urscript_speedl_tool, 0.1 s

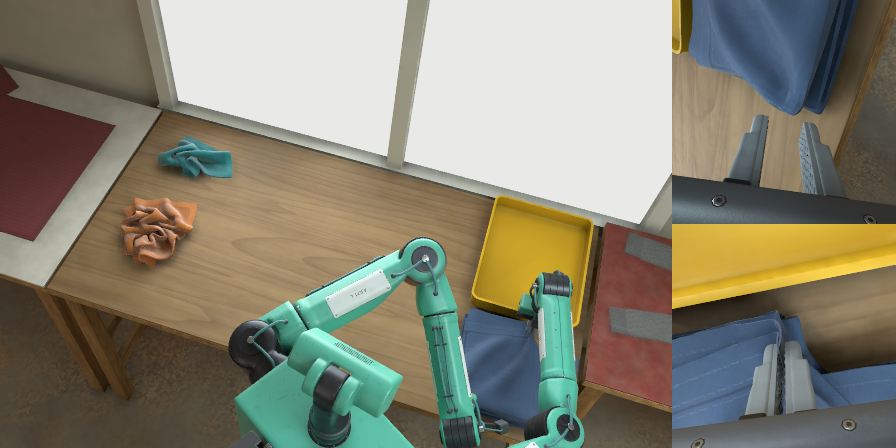R 576 1717 920, -1 100 -1, 94 0 -33, 4. L 350 1649 687, 20 74 64, -23 67 -70, 25. Base. Camera 1780, 3 81 59, 100 -3 0

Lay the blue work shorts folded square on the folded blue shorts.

speedl(in_tool([0.010, 0.010, -0.003, 0.00, 0.00, 0.00]), a=5) # right
rq_move(243) # right
speedl(in_tool([0.000, 0.000, 0.000, 0.00, 0.00, 0.00]), a=5) # left
rq_move(196) # left
set_base([0.000, 0.000, 0.00])
